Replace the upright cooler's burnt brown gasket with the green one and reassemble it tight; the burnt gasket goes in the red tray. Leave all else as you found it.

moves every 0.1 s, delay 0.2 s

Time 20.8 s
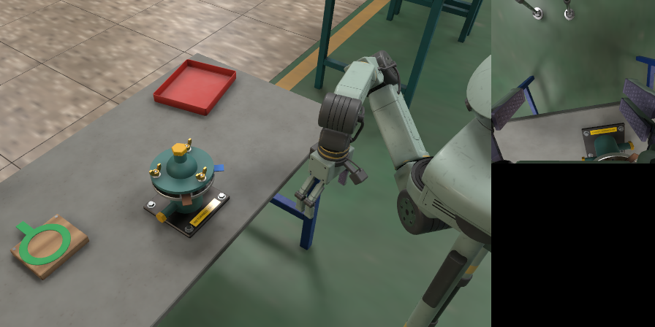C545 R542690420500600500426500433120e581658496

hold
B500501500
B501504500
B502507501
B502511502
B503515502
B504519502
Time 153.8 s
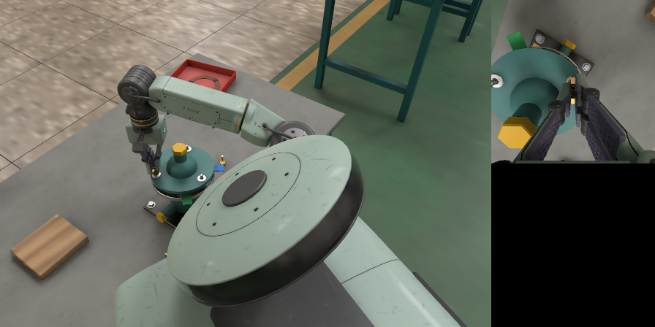C545 R438699456500600500401500511004e521658427

hold
hold
hold
hold
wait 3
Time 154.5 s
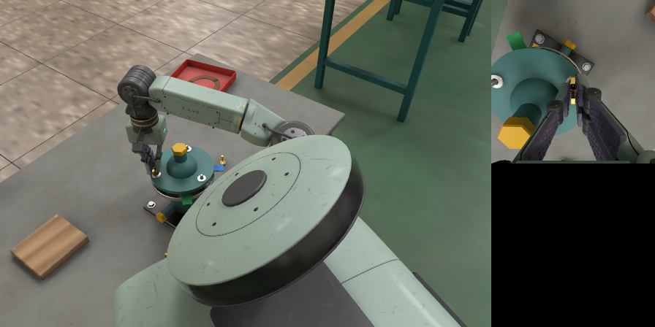C545 R438699456500600500401500511018e521658427

R498499497500499500516
R493499493
R487499490
R483500489e487502506
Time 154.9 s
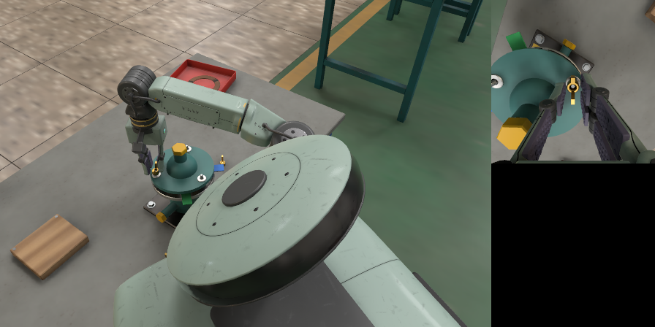C545 R438699456500600500401500510026e521658427

R481500495e483509511
R481500505e481512513
R487496509e486507508
R501490504
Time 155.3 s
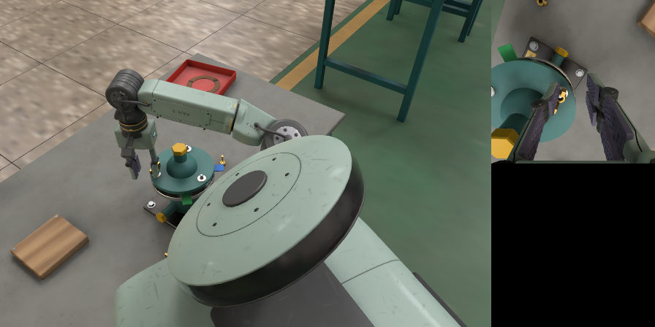C545 R431699453500600500401500510036e514660431

R510487507
R512492518
R509503522
R506512514
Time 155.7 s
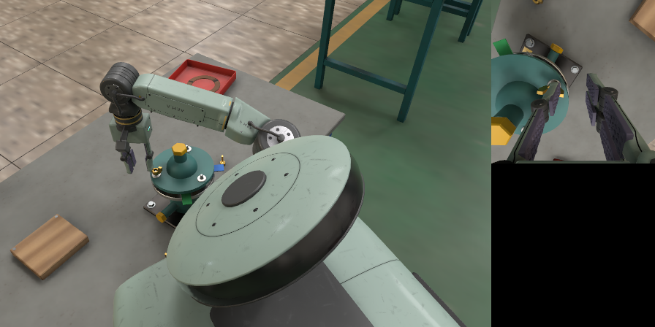C545 R431695457500600500401500510036e514660431

R508512502
R512507492
R510502486
R503500481
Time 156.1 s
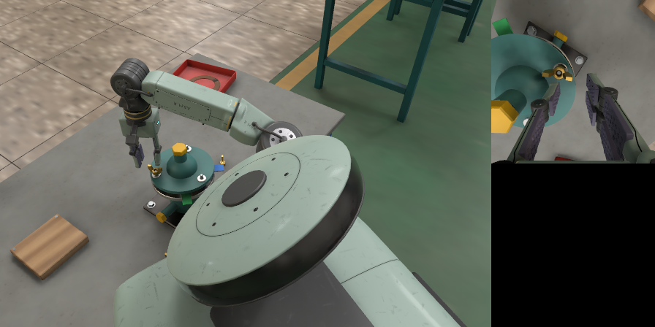C545 R435699461500600500401500510036e518663431

R493500481
R483500483
R479500493
R480500505
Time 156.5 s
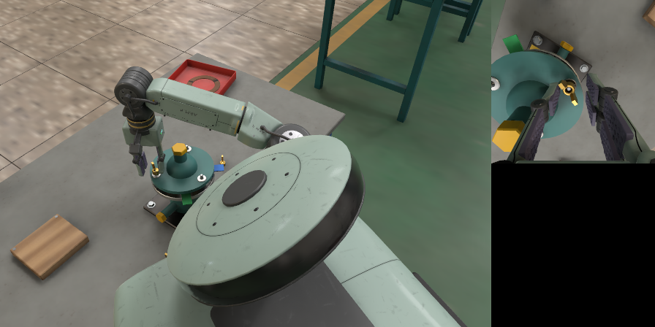C545 R435699454500600500401500510036e518662431

R488496509
R501490505
R510488507
R512492518
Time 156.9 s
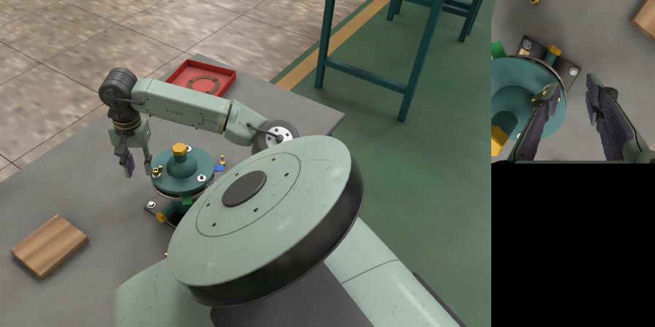C545 R429698454500600499401500510036e513661432

R510502522
R506512514
R507512502
R512506493
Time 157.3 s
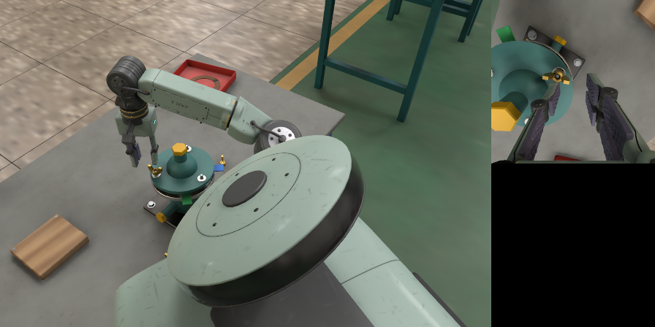C545 R433698461500600499401500510036e515662432

R511502486
R503501481
R493500481
R483500483
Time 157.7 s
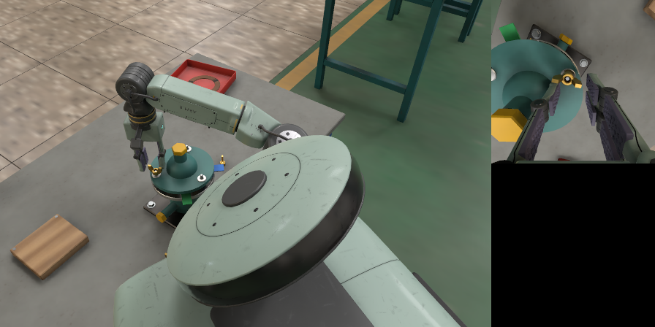C545 R437700456500600500401500510036e520663430

R479500493e483493503
R480500505
R488496509
R502489504
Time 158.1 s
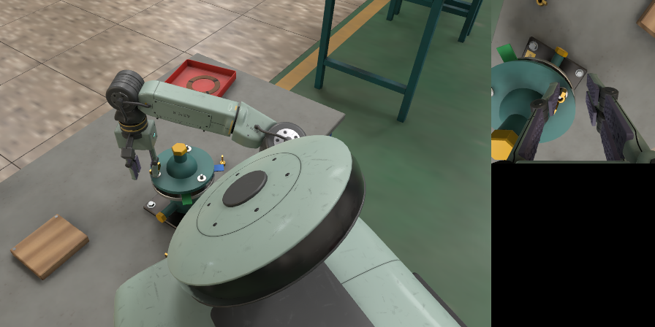C545 R430699453500600500401500510036e514661432

R510487507
R512492518
R509503522
R507512514
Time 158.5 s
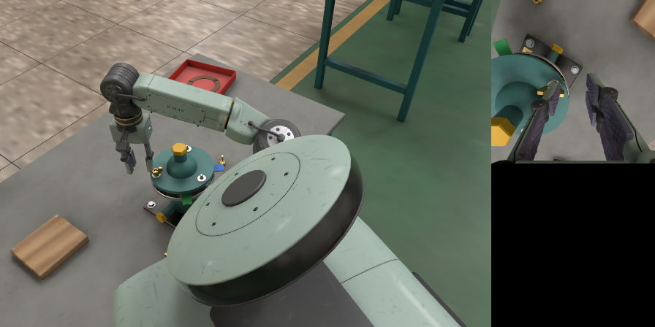C545 R431695456500600500401500510036e514660431

R508512502
R512507493
R510502487
R502500482
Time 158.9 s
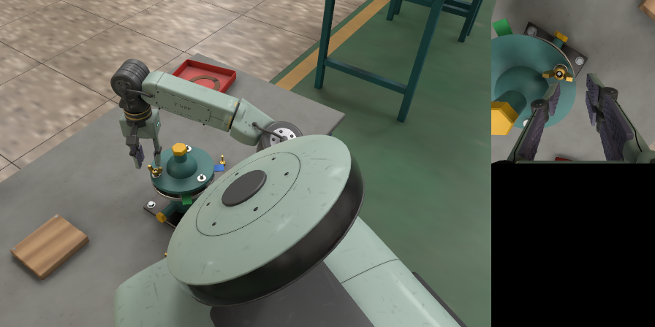C545 R435699461500600500401500510036e518663431

R493500481
R483500483
R479499493
R480500505
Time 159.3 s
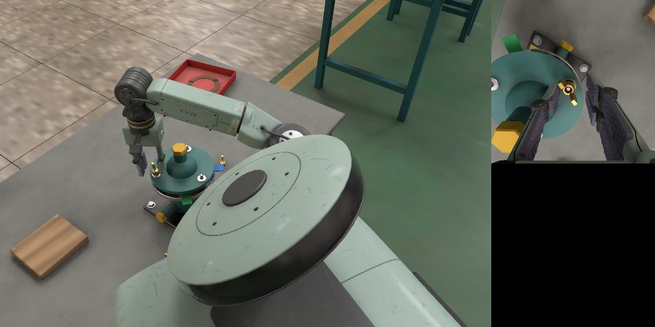C545 R434700453500600500401500510036e518662431

R489496508
R501490504
R510488507
R511493518
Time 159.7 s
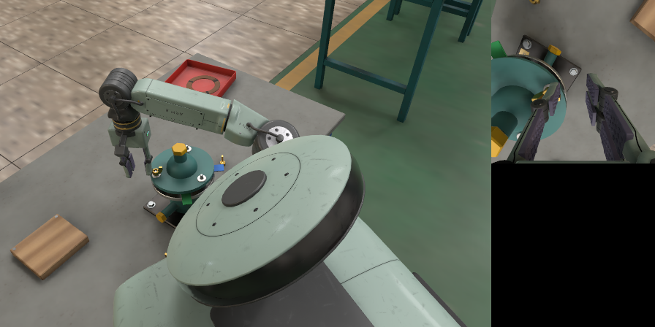C545 R429698454500600499401500510036e513661432

R509502522
R507511514
R508512502
R512507493
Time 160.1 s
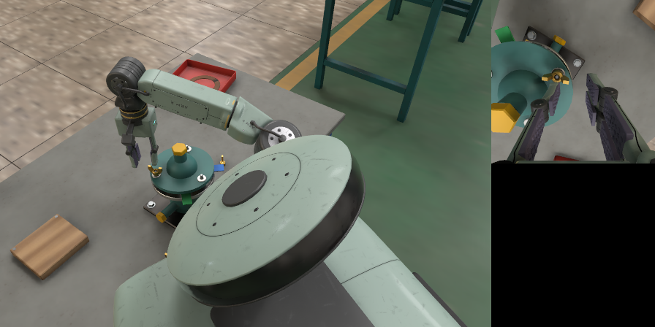C545 R433697461500600500401500510036e515662432

R510502487
R503500482
R498500483
hold
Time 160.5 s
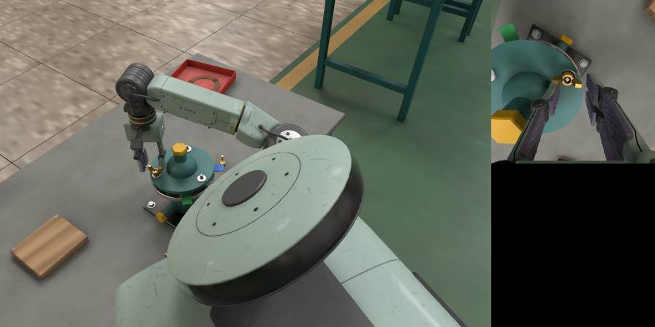C545 R437700458500600500401500510036e520663430

hold
hold
R490500495
R481500492
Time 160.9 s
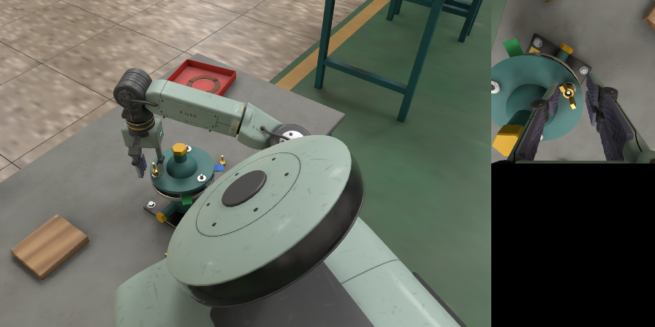C545 R436700454500600500401500510036e520663430

R479500499
R483499508e484496503
R494493507
R506487503
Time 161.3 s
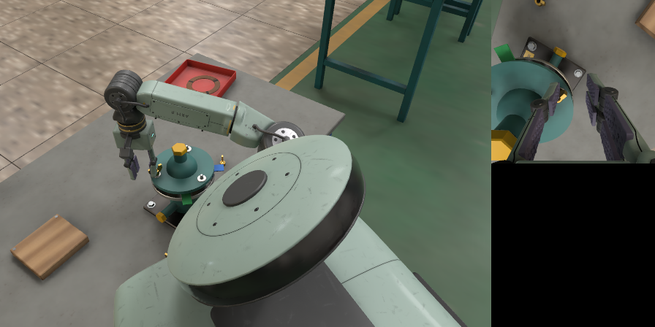C545 R430700453500600500401500510036e513661432

R511489512
R511497522
R508508519
R507514508
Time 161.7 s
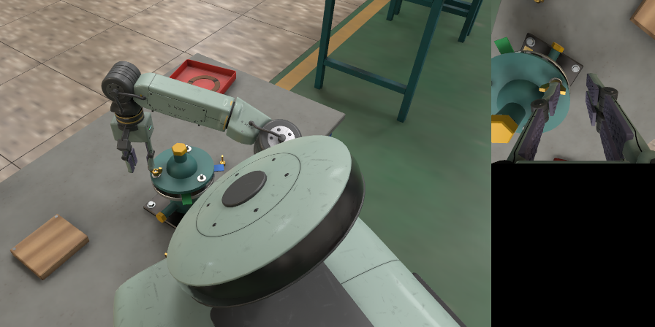C545 R432696459500600500401500510036e514661431

R510510497
R512504489
R507500483
R498500481
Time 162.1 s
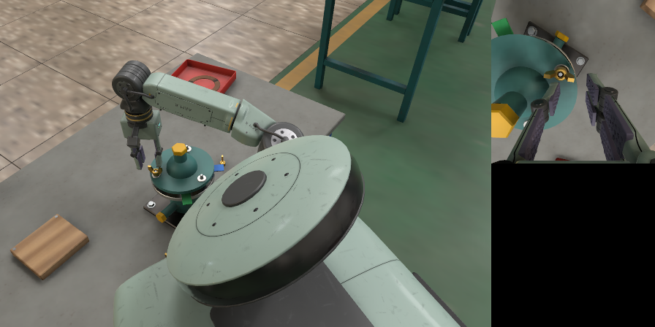C545 R437700459500600500401500510036e519663431

R487500482
R481500487
R480500499
R483499508
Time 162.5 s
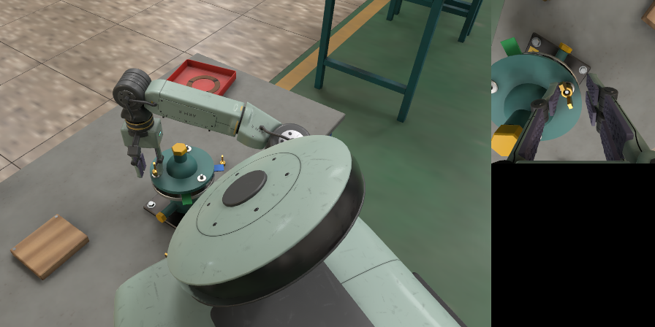C545 R434700453500600500401500510037e517661431

R494493507
R506488504
R512489512
R511497522
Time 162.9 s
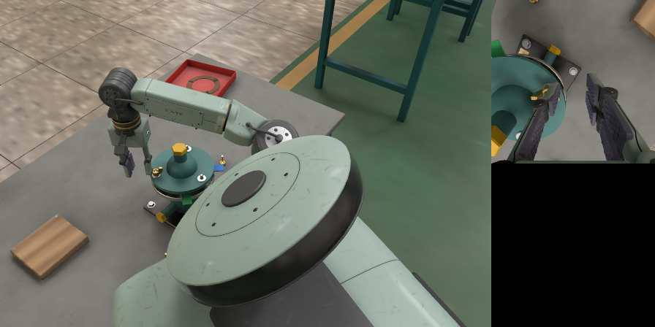C545 R429698454500600500400500510036e513661432

R508507519
R506513508
R510510497
R513505490
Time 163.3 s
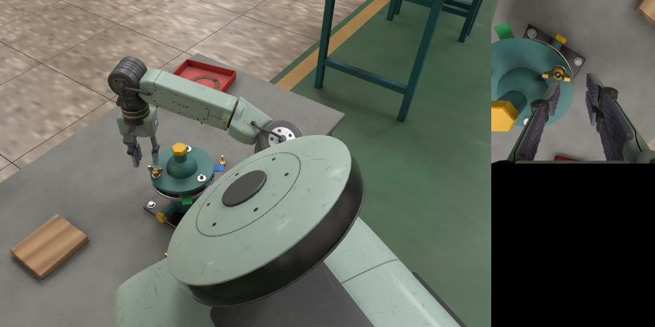C545 R433698461500600499401500510036e515663432

R507501484
R498500481
R487500482e494493499
R480500486
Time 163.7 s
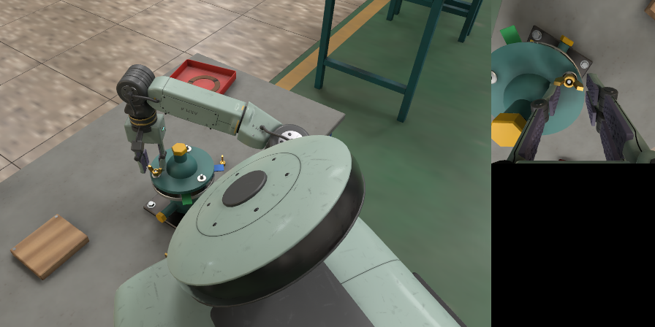C545 R437700456500600500401500510036e520663430

R480500499
R483499509
R495493508
R506487503
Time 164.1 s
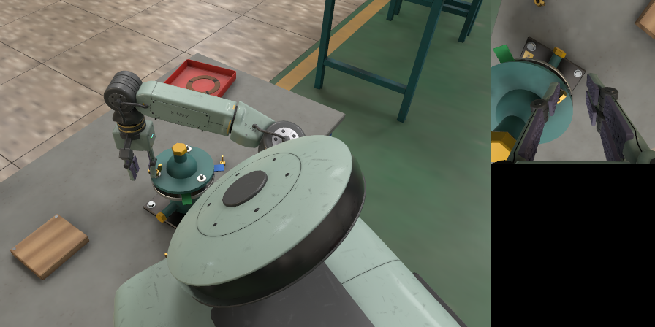C545 R429700454500600500401500510036e513661432

R512489512
R511497522
R508508519
R506513508
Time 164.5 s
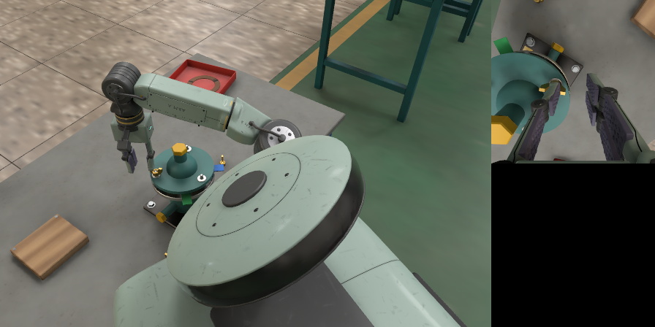C545 R432696458500600500401500510036e514661431

R510510497
R512504490
R504500485
R494500485500501500484
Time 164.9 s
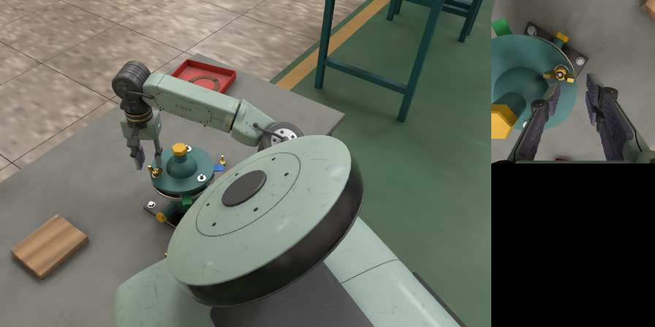C545 R437700459500600500401500510036e519663431

R499500492
R508500499500500500464
R509500502
hold
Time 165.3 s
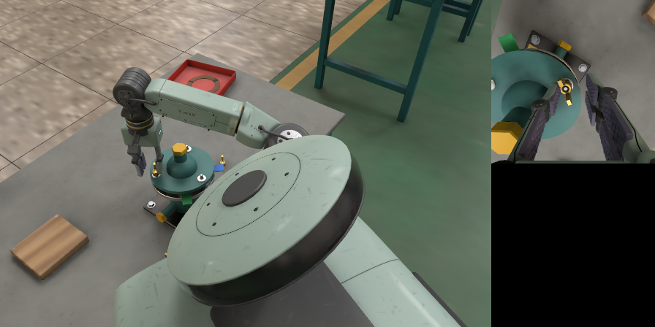C545 R437700456500600500401500511028e521663430

hold
hold
hold
hold
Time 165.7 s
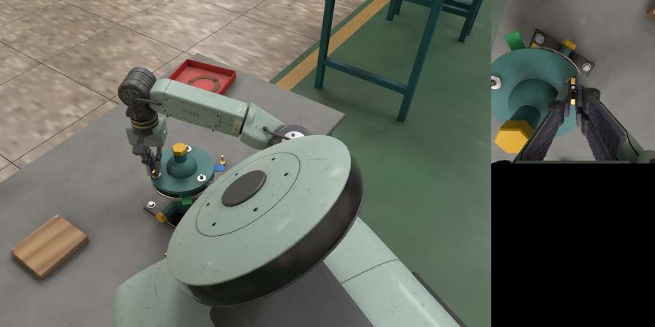C545 R438700456500600500401500511005e521663430

hold
R500499501500503500500
R500499501500522500500
R500499501500542500500
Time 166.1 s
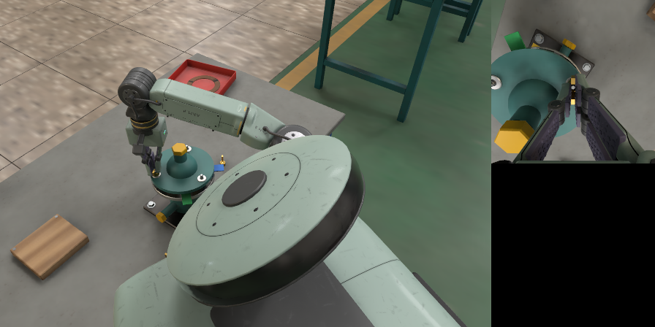C545 R438700456500600500401500511004e521663430

R500499501500552500500e500492496
R500499501500554500500e500496498
R500499501500553501500e500499500
R500499501501553501500e501498499
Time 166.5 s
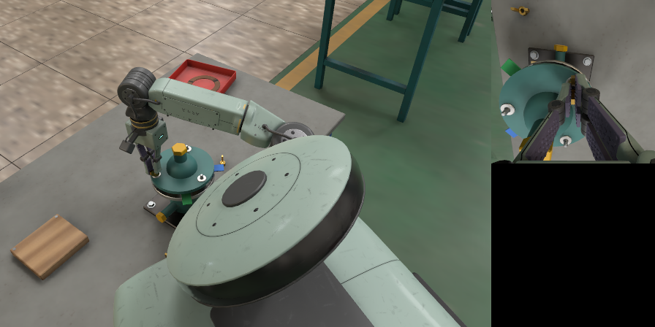C545 R438700456500600500425500567004e521659428

R499499501501553500500e500500500
R499499501501555500500e500503501
R499499501501554500500e500500500
R499499501501555500500e500499499
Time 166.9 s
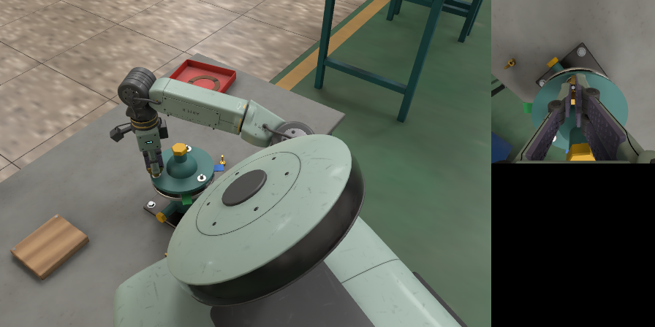C545 R438700456500600500495500600004e521659428

R500499501501555500500e500498499
R500499501500550500500e499503502
R500499501500532500500e499505503
R499499502501513500500
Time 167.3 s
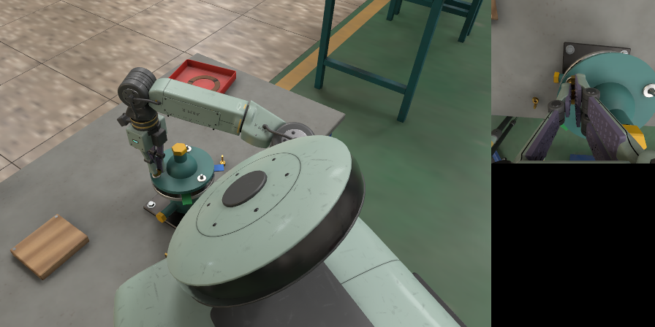C545 R438701456500600500568500573004e522660428

hold
hold
R500499502500511500500
R500499502500521500500
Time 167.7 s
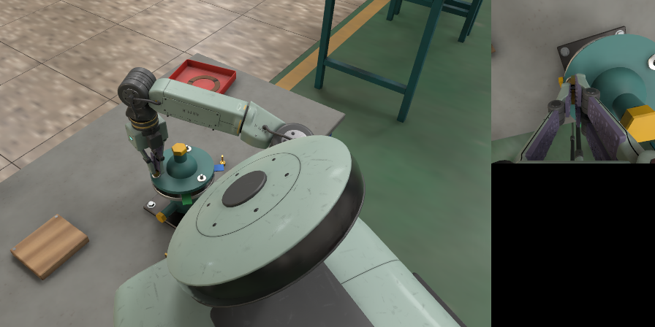C545 R438701456500600500580500560004e521660428

R500499502501524500500
R500499502501523500500e500498499
R500499502501516500500
hold
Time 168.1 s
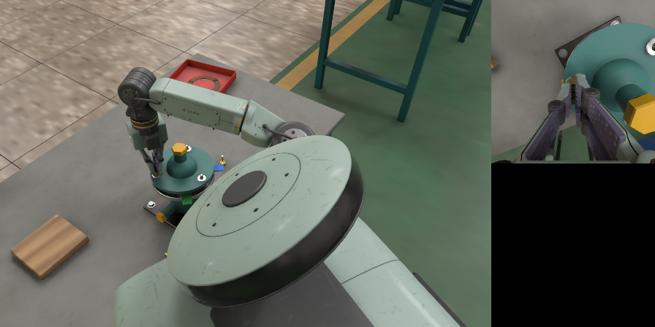C545 R438701456500600499593500537004e521658427

hold
hold
hold
R500499502500501500514
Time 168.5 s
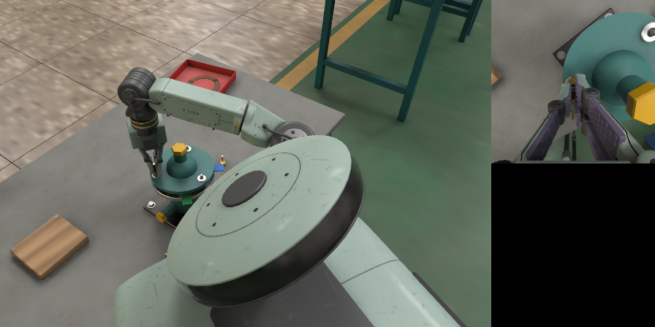C545 R438701456500600500596500529004e521659427

hold
hold
R500500499501501500500
R500498499
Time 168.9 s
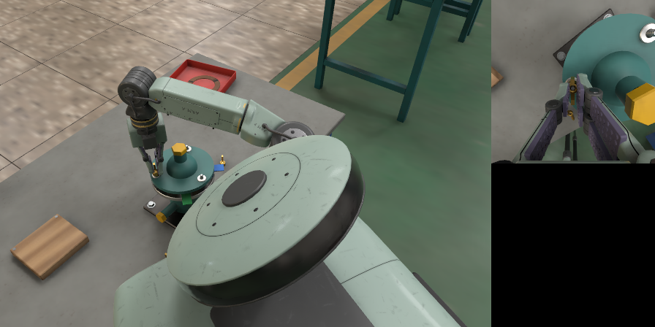C545 R438700457500600499596500528020e521658428

R501488498500500500500
R502480494500498500500
R505485481500495500500
R508497468500491500500
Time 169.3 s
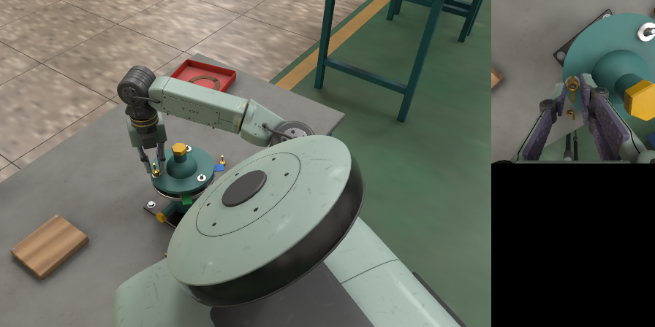C545 R439696455500600500596500529020e521656426

R510511458500485500500
R512524453499480500500e523517498
R512535457499478500500e520525503
R510544461499477500500
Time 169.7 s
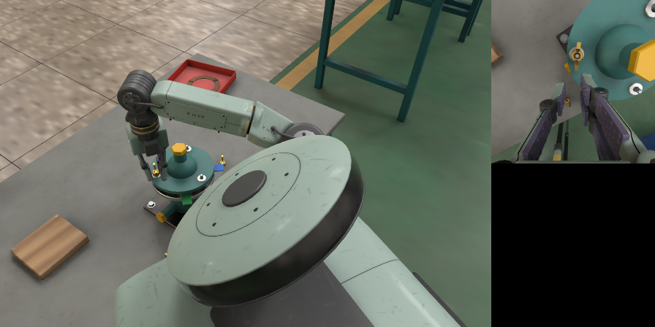C545 R443699438500600501588500548020e529659424

R508549465499477500500
R508549468499478500500
R508546471499481500500
R507539475499485500500
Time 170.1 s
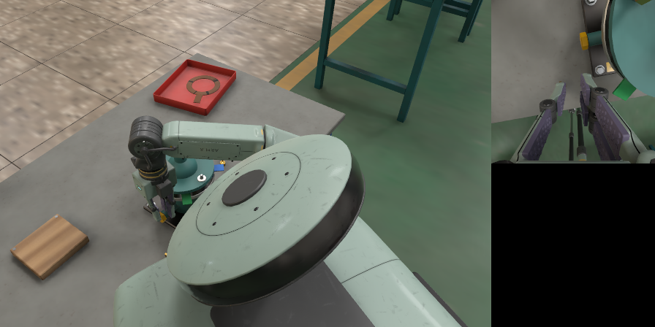C545 R447720423500600501567500575020e536671426

R505528482499490500500
R503517489500495500500
R501508495500498500500
hold
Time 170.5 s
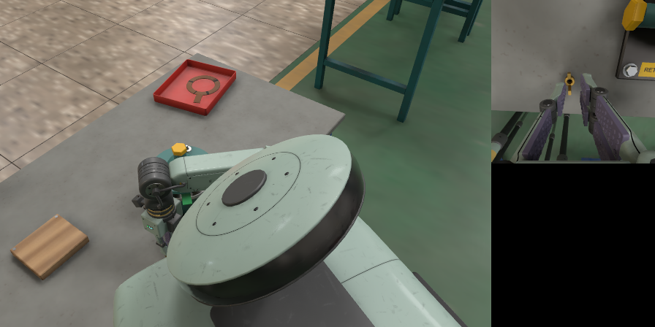C545 R449733414500600500554500584020e538678427

hold
R500501501
R500510500
R500519500
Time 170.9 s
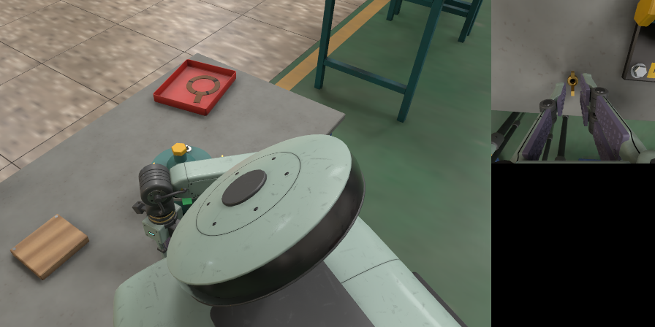C545 R449733414500600500553500585020e538679427

R500514500
R500506500
hold
hold
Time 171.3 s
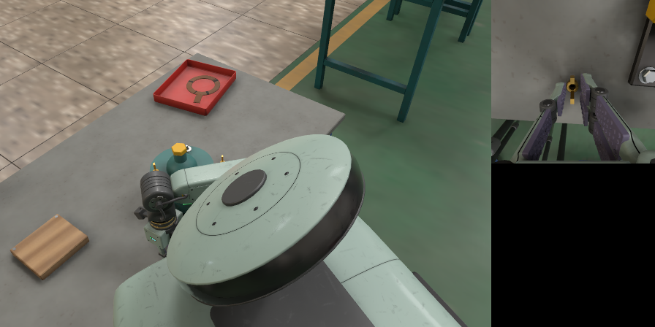C545 R449739414500600500553500585020e538681427

R500500500500500500480
hold
hold
hold
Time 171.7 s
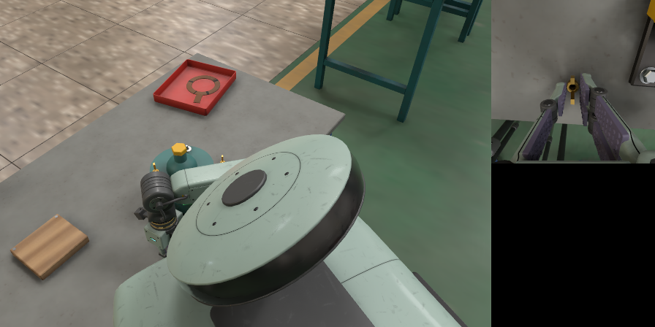C545 R449739414500600500553500585009e538681427

hold
hold
hold
hold
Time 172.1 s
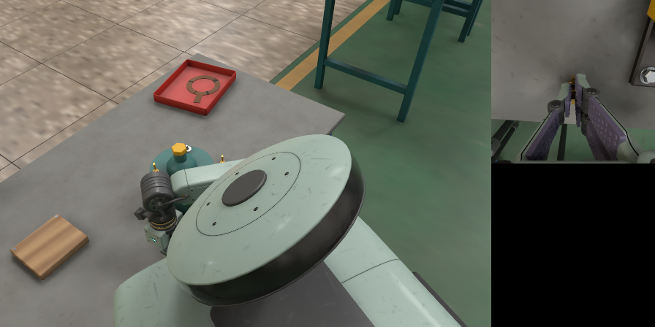C545 R449739414500600500553500585004e538681427

hold
hold
R501489502500498500500
R502477505500494500500
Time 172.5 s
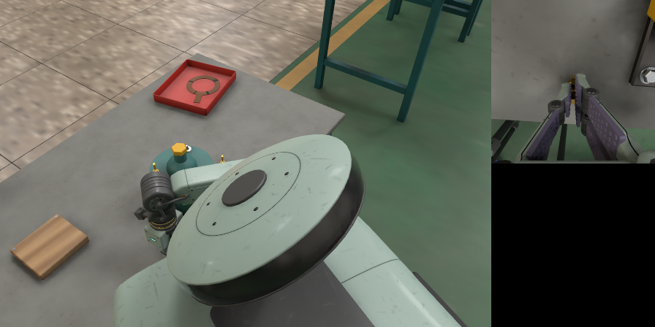C545 R449739414500600500553500585004e538681427

R506465512500485500500e505498496
R510456520500474499500e507490492
R513449526500465499500e509477486
R514449528500461499500e508476486
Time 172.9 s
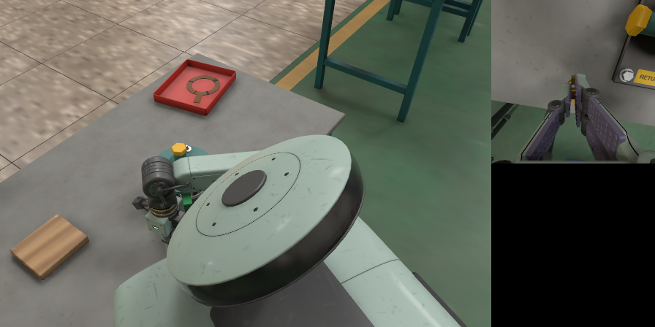C545 R451725419500600500533500595004e540678425

R515452531500459500500e506479487
R516458533500460500500e505479487
R519464538500460499500e504481488
R521469544500461499500e502488492
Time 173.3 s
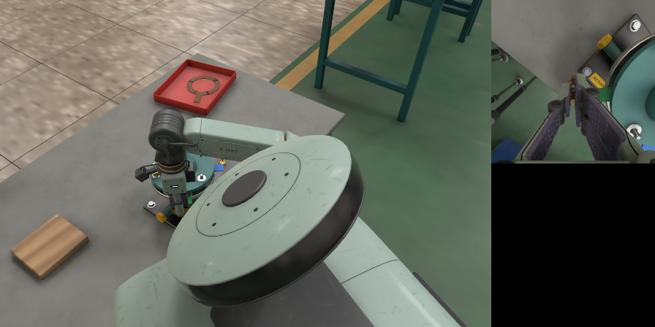C545 R458704432499600500474500596004e544668419

R520480542500469500500e501495496
R518489536501478500500e502494495
R512500523501487499500e502497497
R506507512501493499500e502502500
